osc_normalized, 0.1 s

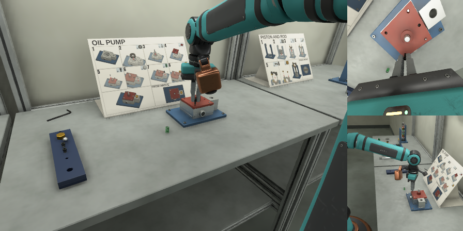R 528 -290 92, 0 0 -100, -70 -71 0, 8. Camera 120 297 375, 59 -67 -45, -74 -67 3

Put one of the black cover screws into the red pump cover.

[-0.002, 0.001, -0.006, 0.000, 0.000, 0.000, 1.00]
